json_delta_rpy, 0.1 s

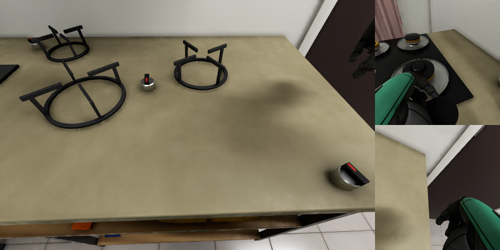R 551 -368 100, 1 1 -100, 89 -46 0, 33, tips 15 14 124, 15 79 125, 6 44 74, -10 40 66, -21 39 59. L 589 457 96, 57 -4 -82, -6 -100 0, 36, tips 16 -12 124, 15 -81 125, 7 -45 63, -10 -43 56, -22 -41 51. Base. Camera 240 -4 284, 63 -2 -77, -2 -100 1

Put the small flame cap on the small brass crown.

{"left": {"grip": 0.21}, "base": {"forward": 0.0, "left": 9.7, "turn_left": 0.5}}
